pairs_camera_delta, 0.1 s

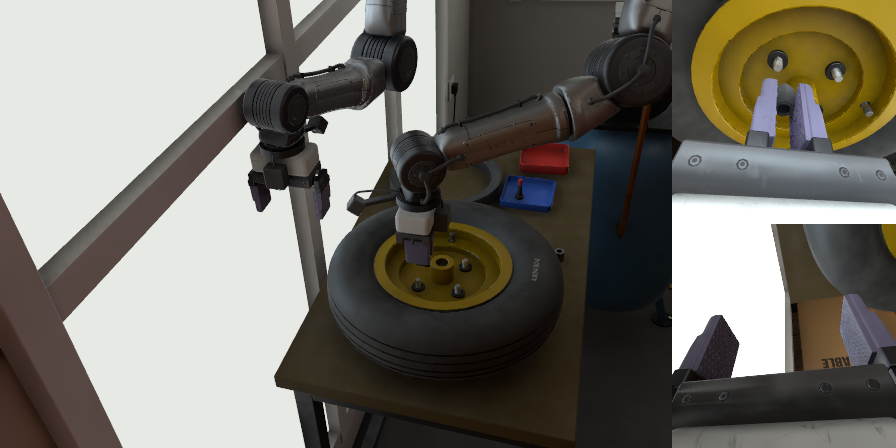R -70 -33 1053, 10 80 59, 94 12 -32, 94. L 138 46 1073, 9 81 59, 32 -58 75, 16. Camera 837, -10 -80 -59

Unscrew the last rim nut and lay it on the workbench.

R: position x=+0 y=+0 z=+0 | L: position x=+23 y=-25 z=+18 rotation rx=+1.6 ry=+11.0 rz=+7.6 grip=-16
